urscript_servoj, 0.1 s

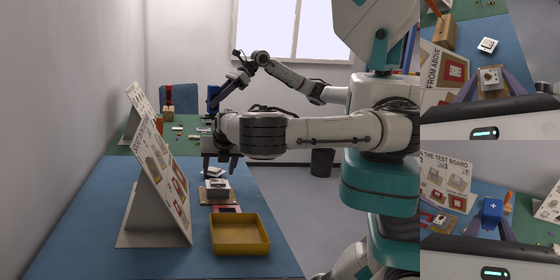R joints 77 54 -52 93 -98 70 1, 630 -239 272, 61 41 -68, 56 -83 0, 42. L joints 91 40 -100 105 -91 41 -1, 511 10 99, 26 -59 -76, -91 -41 0, 72. Torso joints 300. Base. Camera 190 1054 507, 31 -91 -27, -94 -33 4
servoj([1.3390, 0.9438, -0.9098, 1.6319, -1.7056, 1.2188, 0.0169]) # right
rq_move(172) # right
servoj([1.5851, 0.6904, -1.7404, 1.8298, -1.5877, 0.7118, -0.0169]) # left
rq_move(111) # left
set_torso([0.300])
set_base([0.000, 0.000, 0.0000])

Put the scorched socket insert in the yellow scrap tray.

servoj([1.3398, 0.9446, -0.9090, 1.6334, -1.7051, 1.2193, 0.0178]) # right
rq_move(192) # right
servoj([1.5767, 0.6851, -1.7442, 1.8254, -1.5979, 0.7043, -0.0137]) # left
set_base([0.000, 0.000, -0.0001])
